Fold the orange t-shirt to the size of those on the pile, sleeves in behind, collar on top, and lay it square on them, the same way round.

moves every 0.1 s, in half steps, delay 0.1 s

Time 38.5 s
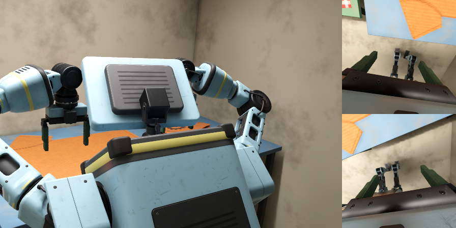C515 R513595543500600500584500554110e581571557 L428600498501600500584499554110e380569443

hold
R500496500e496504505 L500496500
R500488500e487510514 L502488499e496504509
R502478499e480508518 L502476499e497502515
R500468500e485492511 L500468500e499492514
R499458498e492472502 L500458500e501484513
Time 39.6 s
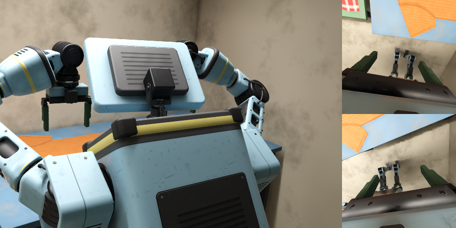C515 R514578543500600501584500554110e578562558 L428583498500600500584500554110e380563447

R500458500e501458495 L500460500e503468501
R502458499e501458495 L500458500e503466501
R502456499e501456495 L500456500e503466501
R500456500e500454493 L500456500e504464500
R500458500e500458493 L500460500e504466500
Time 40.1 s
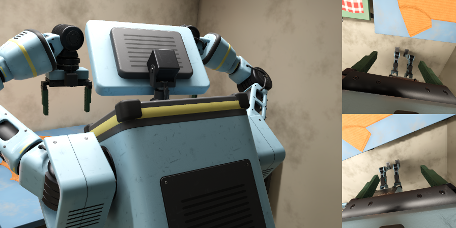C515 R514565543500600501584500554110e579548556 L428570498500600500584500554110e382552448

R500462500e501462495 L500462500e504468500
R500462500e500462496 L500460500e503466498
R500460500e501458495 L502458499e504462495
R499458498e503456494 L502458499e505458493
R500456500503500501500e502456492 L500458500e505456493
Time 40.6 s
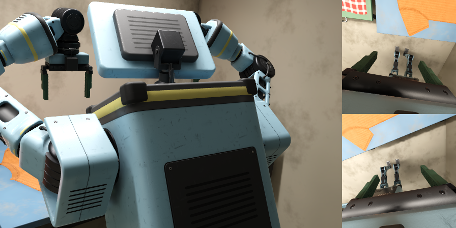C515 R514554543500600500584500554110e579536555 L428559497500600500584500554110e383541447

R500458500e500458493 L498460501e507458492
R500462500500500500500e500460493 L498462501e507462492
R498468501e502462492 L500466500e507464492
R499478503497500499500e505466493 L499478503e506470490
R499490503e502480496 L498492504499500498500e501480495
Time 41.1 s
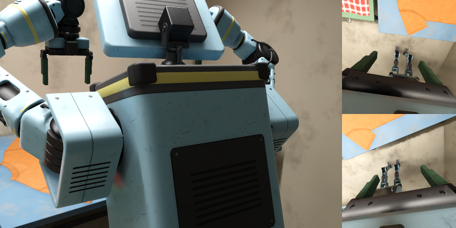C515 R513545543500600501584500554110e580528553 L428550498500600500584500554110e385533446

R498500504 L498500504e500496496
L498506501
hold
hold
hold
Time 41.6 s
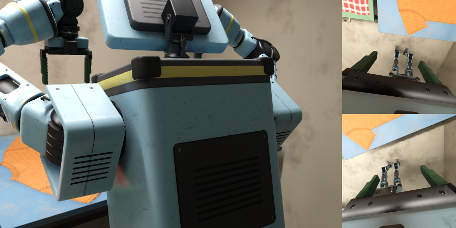C515 R513545544500600500584500554110e580525553 L428550498501600500584499554110e385531445

B500499500
B502496501
B505492503
B509487504
B512482505
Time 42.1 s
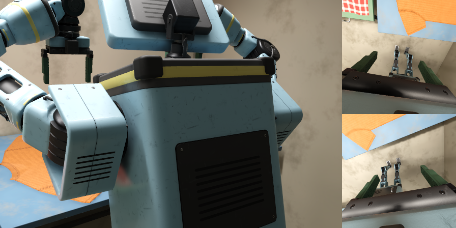C515 R514545545500600500584500554110e581525554 L429550500501600500584499555110e386531446

B514477507
B516473508
B518470509
B520468509
B522466510
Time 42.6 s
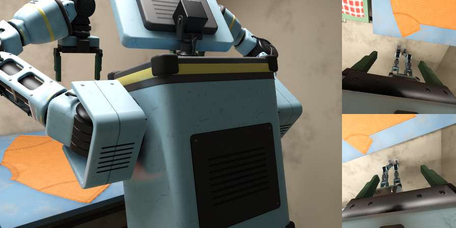C515 R518545560500600500582500557110e584525570 L434550512501600500582499557110e392531456

B523464511
B524463512
B524463511
B523463511
B522464511
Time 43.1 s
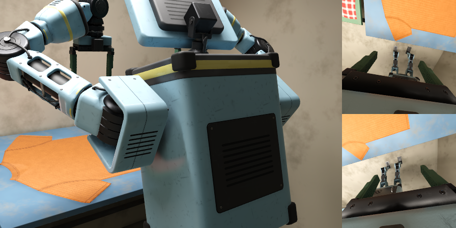C515 R522545584500600500580500560110e588525598 L441550532501600500579499561110e402531475

B521466510
B520469509
B518472509
B515475508
B513479506
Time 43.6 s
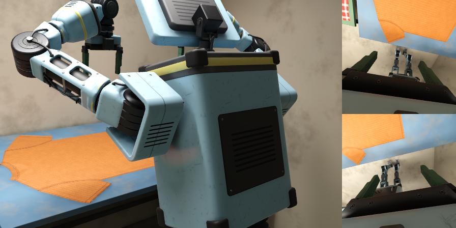C515 R525545601500600500578500563110e590525615 L445550546501600500577499563110e408531487

B510483505
B508488504
B505493502
hold
hold
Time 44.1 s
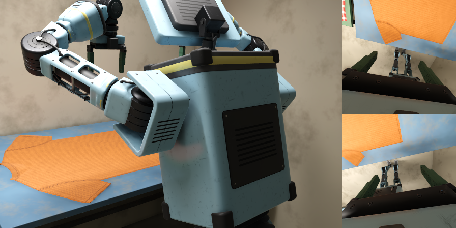C515 R526545608500600500577500564110e591525625 L447550553501600500577499564110e411531494

hold
hold
hold
hold
hold
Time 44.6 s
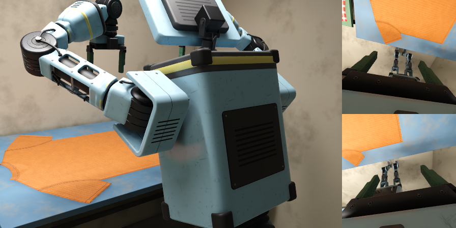C515 R526545608500600500577500564110e591525625 L447550552501600500577499564110e411531494

hold
R494512506505500504500e511498498 L497518495504500502496e493498483
R489526513509500508500e522494494 L492536491506500506491e489496465
R487538517514500513500e529498495 L488550486509502508500e485492451
R484542521518500515500e528502496 L486556483512502509494e487496445
R482548524519500517500e525512499 L485564481512500509500e483512447
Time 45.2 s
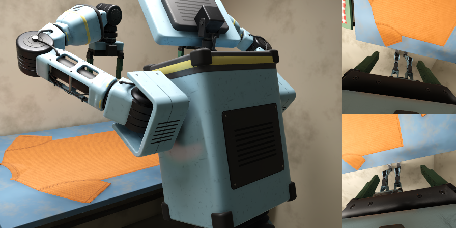C515 R523551611493599508577500564110e596525624 L445558550496600505577500564095e409530484

R479552528519500517500e521520504 L483570482513500511494e481526455
R479552528522502518500 L483572482513502511500
R478550526522502518500 L483570482513502511494
R480550525519500517500 L485570481512500509500
R482544522518500515500 L486562483512500509497
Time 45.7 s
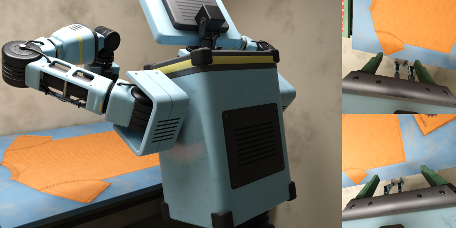C515 R519563617480595525577500563110e600530625 L441575546487598516577500564083e405537475

R486536520514500513500 L489550485509500508500
R487528514510500510500 L490540487507500508500
R493516508507500508500 L494524494505502504500
R499506503504500502500
hold
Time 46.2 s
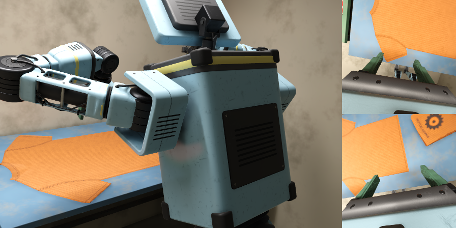C515 R515572621470588536577500564110e603536626 L438588542480595524577500563080e403544468

hold
R498520501500500500496 L497514490500500500497
R497542502500500500490 L493530481501500502495
R498558501 L493542472
R498564501500500500493e500522504 L492548470501500502496
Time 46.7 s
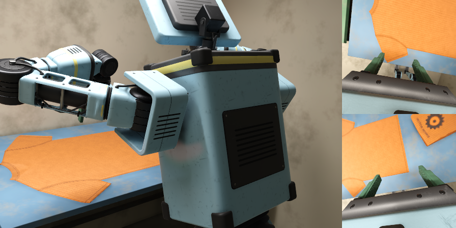C515 R515577622470588536577500564100e603538627 L437591540480595524578500563075e403546465

R497574502e499524505 L491556468e499526459
R497582502500500500491e499532505 L492562470503500501496e502524460
R497588502e495536507 L494552478
R497586502 L497530488
R498554501
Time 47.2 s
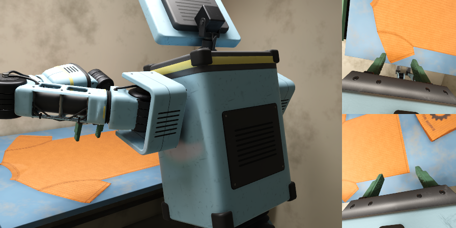C515 R514597622470588537577500563084e602545629 L435605533479594526578500563067e403553455

R500518500
hold
hold
R498520501498500501496 L499520498497500499497
R497542502498500501490 L499542498496500498495
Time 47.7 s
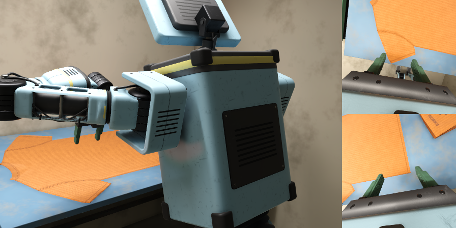C515 R514604622470588537577500564084e601549629 L435607532479594526578500563067e403554455

R497560502 L501560497495500496500
R496568500500500500493 L500568496496500498496
R496578500 L500576493496500498500
R497584502500500500493e484534505 L504580491498500497497
R497588502 L506580490502500499500e502534496
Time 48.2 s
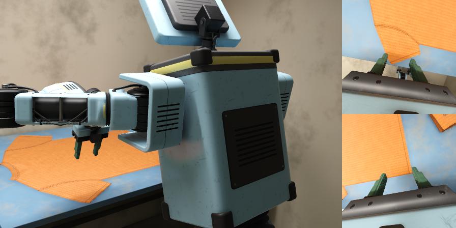C515 R513620623470588536577500564067e599557630 L435622531481596522577501563058e403561455

R497586502500500500494 L507580489506500503497e505536497
R496578500 L510572485508500507500e507536496
R498574501500500500496 L512568481508500507500e506536494
R497562499 L513556483507500505500
R498550501 L512544484505500504500
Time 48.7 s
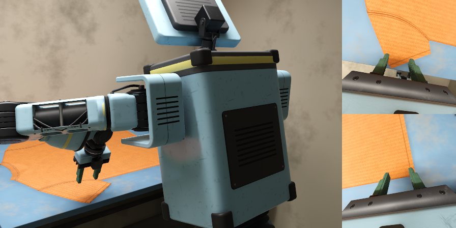C515 R512642623470588536577500564050e594566631 L437643528478594526577500564052e404571454

R498526501 L507524492504500502500
R500510500 L502508496501500502497
L499500498500500500500
L500500500
hold
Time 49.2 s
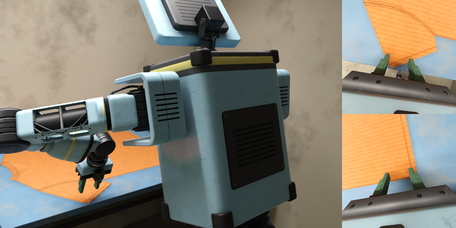C515 R512649623470588536577500564050e593570630 L439649526476593529577500563049e405574453

hold
hold
R500506500 L500506500
R500514500 L500512500
R500520500498502501500 L498518501
R500524500 L498522501
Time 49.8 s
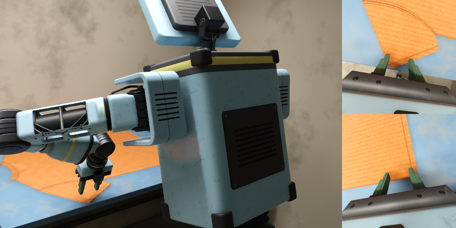C515 R512651623470588536577500564050e592571630 L439651526477593529577500563049e405575454

R501524502 L500522500
R501524502 L501522502
R500522500 L499518503
R500518500 L499516503
R500510500
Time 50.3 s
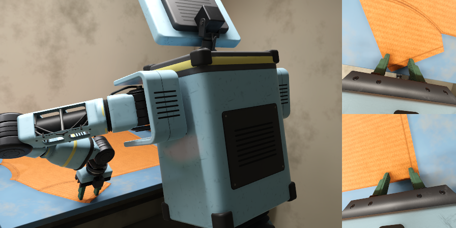C515 R512657623470588536578501563050e592574630 L438656526476593529577500564049e405578455

hold
hold
R502510499498500501493 L500506500498500501494
R502508499
hold
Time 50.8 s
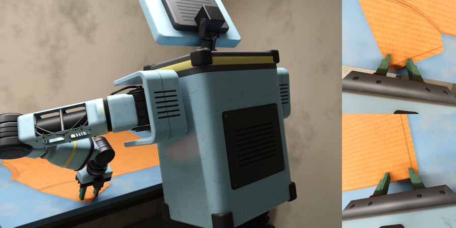C515 R512657624470588537578500563044e591575630 L439657526476593529577500563043e406578455

R499508498
R499508498497500499494 L499506498499500498494
hold
R499506498497500499493 L496504498498500501493
hold
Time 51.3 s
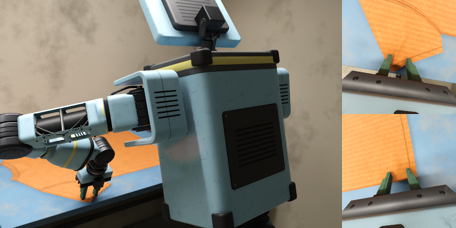C515 R512657623470588537578500563031e591575630 L439657526477593529577499563030e406578455

hold
hold
R499506498498500501493 L499506498498498501494
hold
hold
hold
